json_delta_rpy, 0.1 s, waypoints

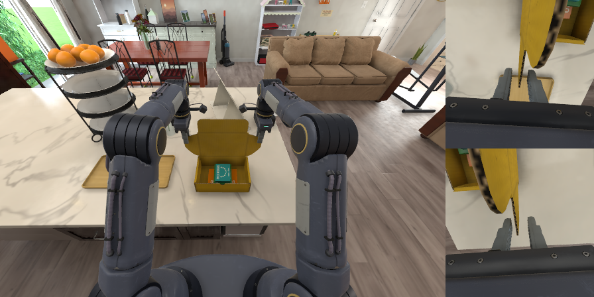R 592 -163 193, -3 1 -100, 100 0 -3, 24. L 591 160 192, -3 0 -100, -100 0 3, 24. Base. Head 0 46. Camera 55 0 682, 70 0 -72, 0 -100 0

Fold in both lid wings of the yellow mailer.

{"right": {"position": {"x": -0.1, "y": -0.1, "z": -0.5}, "rotation": {"roll": -0.2, "pitch": -0.1, "yaw": -0.8}, "grip": 0.00}, "left": {"position": {"x": 0.0, "y": 0.1, "z": 0.2}, "rotation": {"roll": 0.0, "pitch": -0.1, "yaw": 0.0}, "grip": 0.00}, "base": {"forward": 0.1, "left": 0.4, "turn_left": 0.0}, "head": {"pan": -0.8, "tilt": 0.1}}
